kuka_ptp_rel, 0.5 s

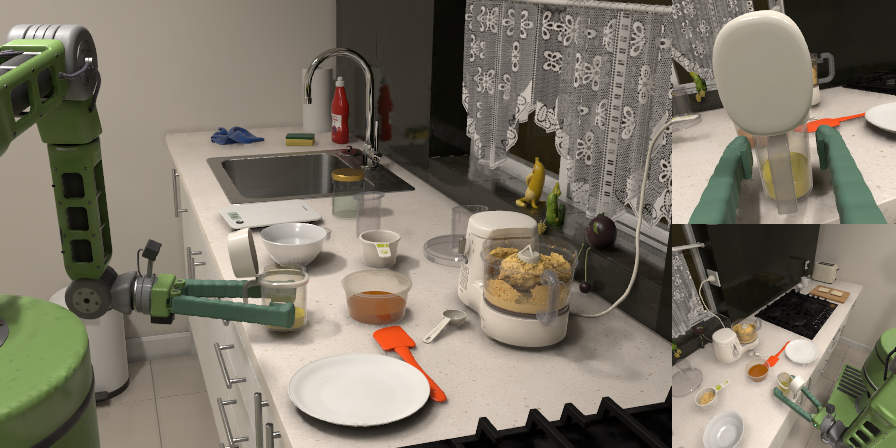R joints 20 75 102 -95 85 -3, 436 -467 41, -25 -96 -8, -97 25 0, 76. Torso joints 95. Camera -768 -214 580, 91 -26 -31, -28 -96 0

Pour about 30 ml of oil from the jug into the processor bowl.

GRIP(45.4)
